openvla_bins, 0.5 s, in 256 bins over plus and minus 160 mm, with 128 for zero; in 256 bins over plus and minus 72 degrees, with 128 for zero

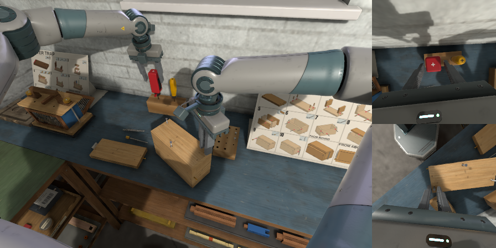R 64 76 592, 4 70 71, -46 -62 64, 19. L -148 -208 848, 9 53 85, 98 12 -18, 66. Base. Camera 636, -4 -71 -70

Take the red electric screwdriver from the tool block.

128 128 128 128 128 128 38 132 149 163 128 128 128 131 128 128 128
